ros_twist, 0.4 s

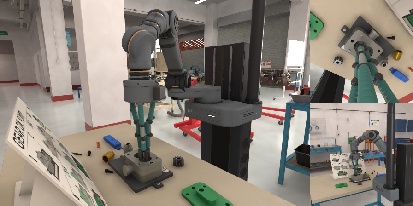R 541 153 908, 0 0 -100, 99 -13 0, 11. Base. Camera 815 610 1139, -56 -80 -19, -82 58 -3

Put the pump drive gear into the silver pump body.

twist: {linear: {x: -0.002, y: 0.000, z: -0.004}, angular: {x: 0.00, y: 0.00, z: 0.00}}
gripper: {position: 0.007}
cmd_vel: {linear: {x: 0.000, y: 0.000}, angular: {z: 0.000}}
